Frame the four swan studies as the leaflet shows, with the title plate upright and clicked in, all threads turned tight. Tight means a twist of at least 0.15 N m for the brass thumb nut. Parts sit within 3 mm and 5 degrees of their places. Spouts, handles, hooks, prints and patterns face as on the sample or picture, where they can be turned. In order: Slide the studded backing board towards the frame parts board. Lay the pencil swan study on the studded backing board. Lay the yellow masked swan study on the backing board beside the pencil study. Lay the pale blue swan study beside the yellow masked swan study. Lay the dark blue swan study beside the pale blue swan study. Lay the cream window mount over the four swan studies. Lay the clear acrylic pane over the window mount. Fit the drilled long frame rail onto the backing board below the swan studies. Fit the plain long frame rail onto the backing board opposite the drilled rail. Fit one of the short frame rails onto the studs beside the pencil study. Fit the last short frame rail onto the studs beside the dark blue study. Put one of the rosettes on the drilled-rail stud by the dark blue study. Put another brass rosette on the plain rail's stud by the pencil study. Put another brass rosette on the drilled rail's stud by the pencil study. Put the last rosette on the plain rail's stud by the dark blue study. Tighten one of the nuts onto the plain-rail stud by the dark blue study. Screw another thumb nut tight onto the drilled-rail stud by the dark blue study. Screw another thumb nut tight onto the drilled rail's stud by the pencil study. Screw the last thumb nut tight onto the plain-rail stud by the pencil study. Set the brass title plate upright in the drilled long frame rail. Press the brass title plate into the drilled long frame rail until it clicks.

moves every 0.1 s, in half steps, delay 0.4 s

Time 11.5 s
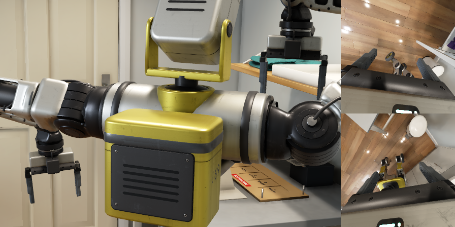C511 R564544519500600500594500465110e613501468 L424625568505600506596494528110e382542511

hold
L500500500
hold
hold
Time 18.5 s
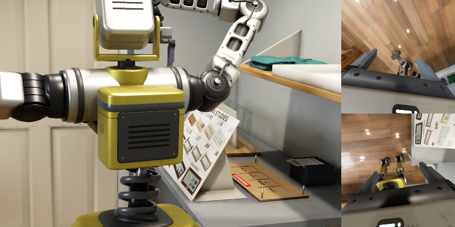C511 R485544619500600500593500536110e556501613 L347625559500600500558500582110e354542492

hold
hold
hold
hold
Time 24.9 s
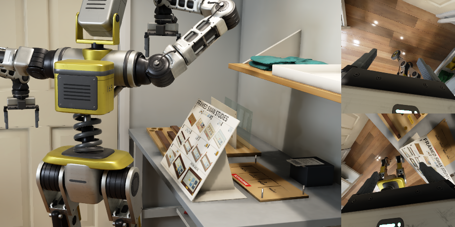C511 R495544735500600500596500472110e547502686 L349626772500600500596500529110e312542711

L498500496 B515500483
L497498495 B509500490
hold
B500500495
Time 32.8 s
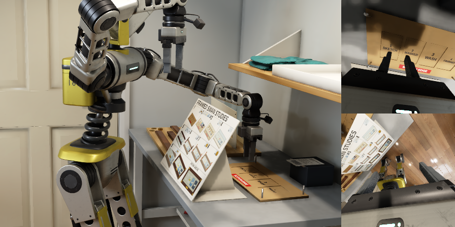C511 R502544629500600500469500405110e452502578 L578636705500600501526501404036e536574765

hold
L500520500500500500496
L498538499500500500491
L498550499
L499550497
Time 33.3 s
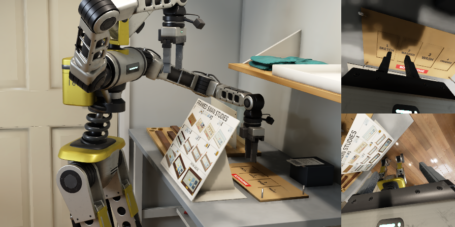C511 R502544629500600500469500405110e452502578 L579636704500600500527500404036e537575762

L498542499
L500526500
L500512500
hold
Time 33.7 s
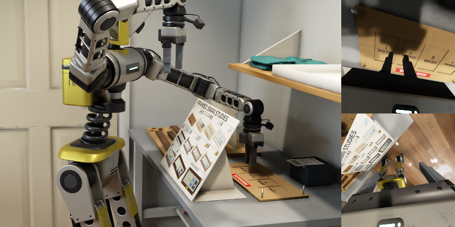C511 R502544629500600500469500405110e452502578 L578642703500600500527500404027e536577761

hold
L500502500500500500473
hold
hold
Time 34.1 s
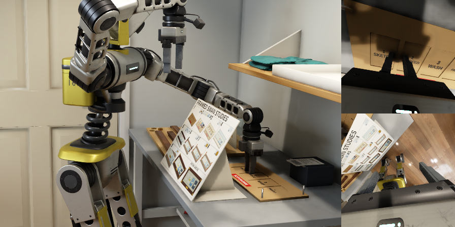C511 R502544629500600500469500405110e452502578 L578649703500600500527500404027e536580760

hold
L500502500500500500500
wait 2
L496502514
L494500529500502500500
L491500544500504500500
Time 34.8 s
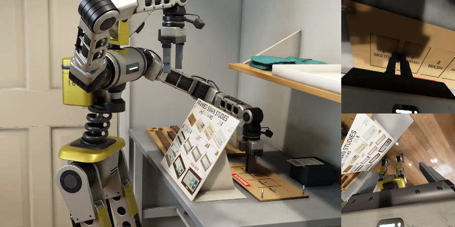C511 R502544629500600500469500405110e452502578 L578649703500600500527500404012e536580760

L491500549
L491500549500504500500
L492500547
L495500539502502501500
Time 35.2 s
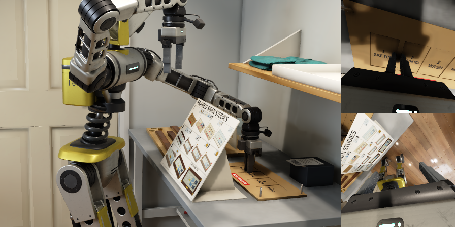C511 R502544629500600500469500405110e452502578 L577649707500600500526500403012e535580762

L495500530502502501500
L497500517
hold
hold
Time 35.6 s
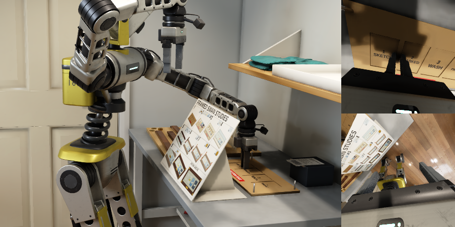C511 R502544629500600500469500405110e452502578 L576649717500600500523500403012e531578771

L500500500500500500513
hold
hold
hold
L498496499
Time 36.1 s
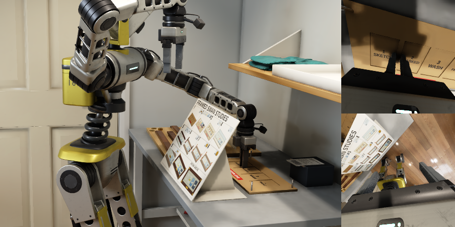C511 R502544629500600500469500405110e452502578 L575649720500600500523500403012e530578774

L500478500
L501456503501500498500
L494434517501500491500
L486420538503500483500
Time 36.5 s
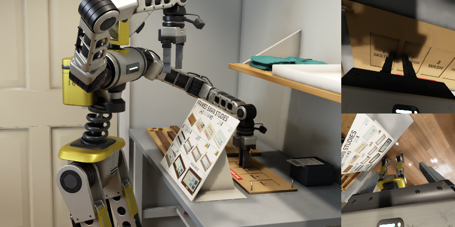C511 R502544629500600500469500405110e452502578 L575649720500600500523500403025e530578774

L479422560506500475500
L476432572507502469508
L474448580508502468500
L472462584508502468512
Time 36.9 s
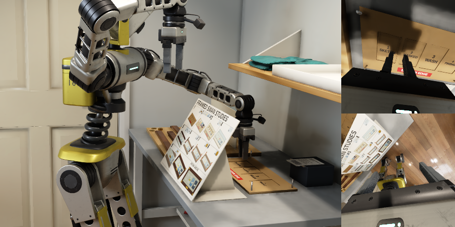C511 R502544629500600500469500405110e452502578 L574638723505600501523500403025e529574778

L471472585508500465500
L471478585509500463515
L472482584508502465500
L472486584508502465512
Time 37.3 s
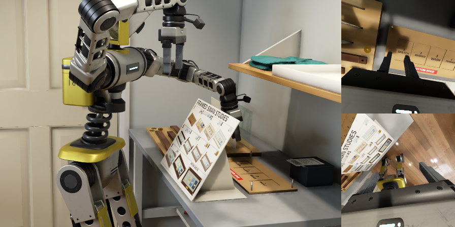C511 R502544629500600500469500405110e452502578 L569624739527596506522500402045e518564794

L471490585508500465500
L471494585508500465503e422438515
L471500585509502463500e432452507
L472504584509502463500e444464503
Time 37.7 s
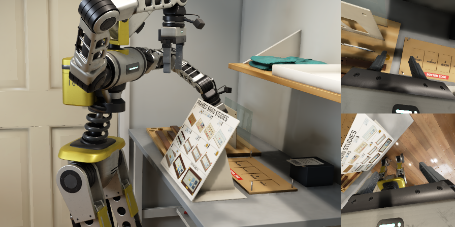C511 R502544629500600500469500405110e452502578 L563619757552584511521500402072e499551808

L469510584509502463500e457478501
L469516584509502463500e470494503
L470524583508500465500e491512504
L469536580508500465500
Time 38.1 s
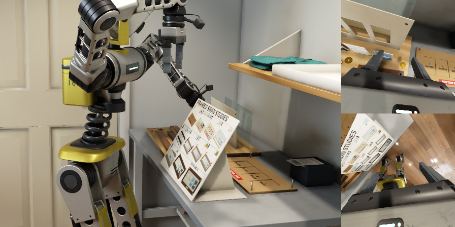C511 R502544629500600500469500405110e452502578 L556619776573567515521500402076e482538812

L471546569506502468500
L477548556504504474500
L483540539503502480500e562546491
L490528524501500487500e551538489
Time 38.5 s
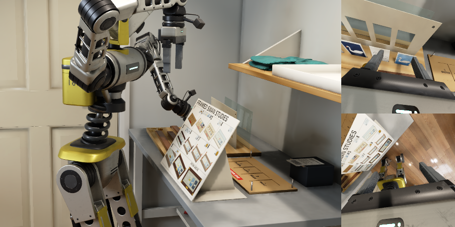C511 R502544629500600500469500405110e452502578 L549623794588544519521500402076e476536812

L494516513
hold
hold
hold
